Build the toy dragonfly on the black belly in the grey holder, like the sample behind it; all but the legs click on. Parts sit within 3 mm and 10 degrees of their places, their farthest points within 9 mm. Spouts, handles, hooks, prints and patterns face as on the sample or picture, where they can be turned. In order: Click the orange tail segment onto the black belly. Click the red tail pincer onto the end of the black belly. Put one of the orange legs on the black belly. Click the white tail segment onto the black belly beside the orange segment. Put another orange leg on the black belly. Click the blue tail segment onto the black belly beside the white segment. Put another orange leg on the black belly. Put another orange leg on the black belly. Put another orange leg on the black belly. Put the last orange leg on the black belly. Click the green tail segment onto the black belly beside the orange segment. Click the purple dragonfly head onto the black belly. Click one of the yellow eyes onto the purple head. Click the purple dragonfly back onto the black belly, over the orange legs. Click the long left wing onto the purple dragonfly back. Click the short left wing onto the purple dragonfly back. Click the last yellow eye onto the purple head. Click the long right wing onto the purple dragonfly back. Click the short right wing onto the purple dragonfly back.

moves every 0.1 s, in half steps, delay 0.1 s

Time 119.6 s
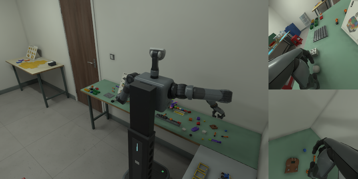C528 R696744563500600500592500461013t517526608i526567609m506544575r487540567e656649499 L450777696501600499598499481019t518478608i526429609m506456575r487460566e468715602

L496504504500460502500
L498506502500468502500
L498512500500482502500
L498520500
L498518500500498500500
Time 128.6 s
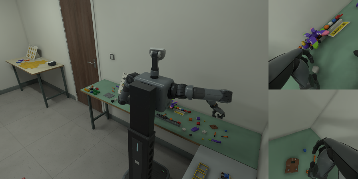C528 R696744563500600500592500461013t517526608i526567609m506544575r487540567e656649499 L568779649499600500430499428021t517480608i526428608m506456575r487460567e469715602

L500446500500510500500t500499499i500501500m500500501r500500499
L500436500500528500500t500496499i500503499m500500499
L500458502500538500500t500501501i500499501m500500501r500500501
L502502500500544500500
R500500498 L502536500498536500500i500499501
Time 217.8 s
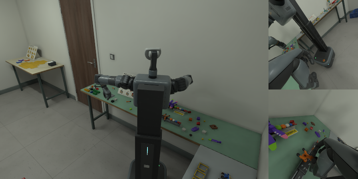C528 R573750613500600500586500448000t517536607i525553608m506545564r486543556e624665606 L418744653500600500429500570013t517474608i526433609m506456574r487460567e417658597

R498500500
hold
hold
hold
R496500484500514500500
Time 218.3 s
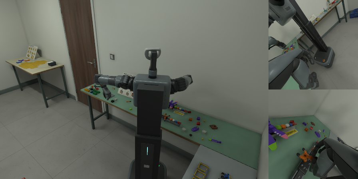C528 R573750613500600500586500449000t517536607i525553608m506545564r486543556e624665606 L417744653500600500429500570013t517474608i526433609m506456574r487460567e417658597

R490500466500530500500
R485504448500546500500
R483512442500552500500
R485540448500546500500
R488564462500534500500
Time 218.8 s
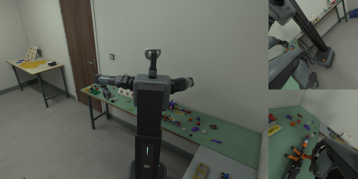C528 R570753602500600500563500423000t517536607i524553608m506545564r486543556e627671603 L417744653500600500429500570013t517474608i526433609m506456574r487460567e417658597

R494566478500520500500
R498554492
R500534498
R500516500
R500506500
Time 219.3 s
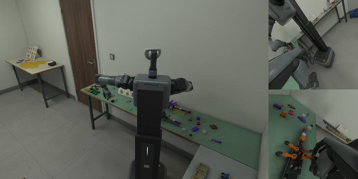C528 R568766598500600500553500415000t517536607i525553608m506545564r486543556e625680600 L417744653500600500429500570013t517474608i526433609m506456574r487460567e417658597

Rt502507497i500494498
hold
hold
R500508502500506500500
R498516504500508500500
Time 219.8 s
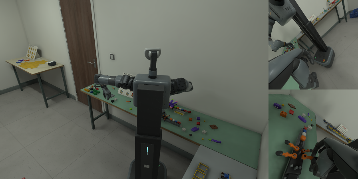C528 R568767598500600500552500415000t517536607i524553609m506545564r486543556e625680599 L417744653500600500429500570013t517474608i526433609m506456574r487460567e417658597

R498514502500506500500
R500508500
R500506498
R500508494
R500508494
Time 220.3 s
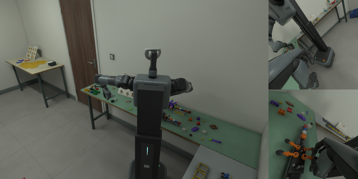C528 R568770598500600500550500413000t517536607i524553609m506545564r486543556e624682599 L417744653500600500429500570013t517474608i526433609m506456574r487460567e417658597

R502508494
R502508494
R502508496
R500508498
R500506502
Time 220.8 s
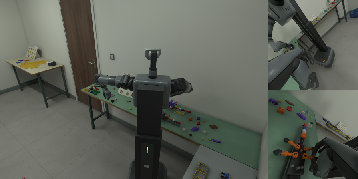C528 R569772597500600500550500413000t517536607i524553609m506545564r486543556e624683598 L417744653500600500429500570013t517474608i526433609m506456574r487460567e417658597

R500504502
R500502502
hold
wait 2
Rt501504499i500497498
Rt499500500i500499500
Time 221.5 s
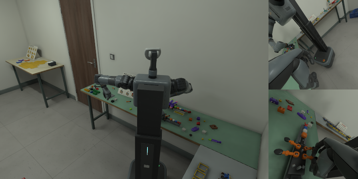C528 R568773598500600500550500413000t517536607i524553609m506545564r486543556e624683598 L417744653500600500429500570013t517474608i526433609m506456574r487460567e417658597

Rt500499500i500501500
Rt500498500i500502500
Rt501498499i500502499
Rt500497500i500503500
Rt501494500i501507500m500499504r500499504
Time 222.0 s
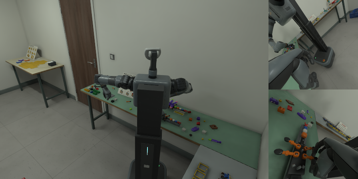C528 R568773598500600500550500413000t517533607i525555609m506545564r486543556e624683598 L417744653500600500429500570013t517474608i526433609m506456574r487460567e417658597

Rt500496500m500499507r500499505
Rt500499500m500498508r500499505
Ri500501500m500500506r500499506
Rm500500505r500499505
Rm500501503r500499504
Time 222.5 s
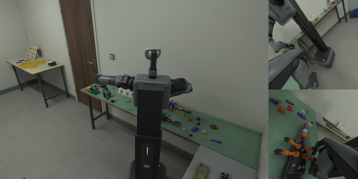C528 R568773598500600500550500413006t517530607i525562609m506543572r487541563e624683598 L417744653500600500429500570013t517474608i526433609m506456574r487460567e417658597

R500494500
R500488500r500500501
R500484500r500500501
R500482500
R500486500
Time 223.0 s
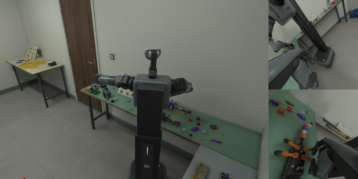C528 R568770598500600500550500413006t517530607i525561609m506544575r487540566e624682599 L417744653500600500429500570013t517474608i526433609m506456574r487460567e417658597

R500494500
hold
hold
R500478500t500496500i500505500
R500452500
R500436500
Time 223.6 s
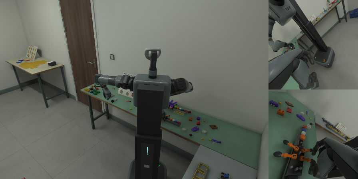C528 R568767598500600500550500413007t517530607i525562609m506544575r487540567e625681599 L417744653500600500429500570013t517474608i526433609m506456574r487460567e417658597

R500432498
R502438500
R500452500
R500474500
hold
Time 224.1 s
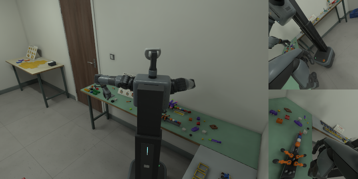C528 R568751598500600500550500413012t517527607i526566609m506544575r487540567e630673600 L417744653500600500429500570013t517474608i526433609m506456574r487460567e417658597

hold
hold
B500500502
B500500508
B500500518
B500500529
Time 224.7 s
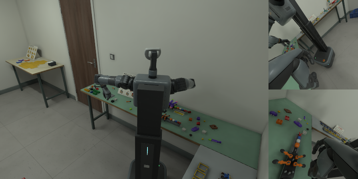C528 R568750598500600500550500414012t517527607i526566609m506544575r487540567e629672601 L416744652500600500428500570013t517474608i526433609m506456574r487460567e417658597

L496500498 B500500538
B500500546
L498500498 B500500553
L500500498 B500500560
L500500498 B500500566
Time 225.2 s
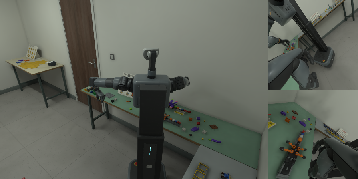C528 R558750603500600500562500422012t517527607i526566609m506544575r487540567e618673614 L400744634500600500419500559013t517474608i526433609m506456574r487460567e409658579

R498500500 B500500572
B500500576
L498500498 B500500580
B500500582
B500500584
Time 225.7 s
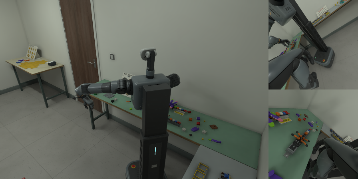C528 R538751607500600500581500441012t517527607i526566609m506544575r487540567e594673634 L378744596500600500406500535013t517474608i526433609m506456574r487460567e401658545

B500500584
B500500583
B500500581
B500500577
B500500573
